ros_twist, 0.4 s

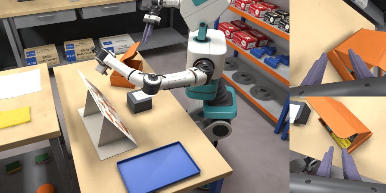R 428 -140 1025, 24 47 -85, 66 -72 -21, 23. L 602 133 956, 13 -68 -72, -47 -68 56, 58. Base. Camera 132 1460 1790, 15 -79 -60, -98 -18 -1

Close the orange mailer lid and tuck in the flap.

right_twist: {linear: {x: -0.036, y: 0.112, z: 0.062}, angular: {x: 0.07, y: 0.55, z: 1.12}}
right_gripper: {position: 0.027}
left_twist: {linear: {x: 0.046, y: -0.165, z: -0.023}, angular: {x: -0.22, y: 0.23, z: -0.33}}
left_gripper: {position: 0.098}
cmd_vel: {linear: {x: 0.000, y: 0.000}, angular: {z: 0.000}}
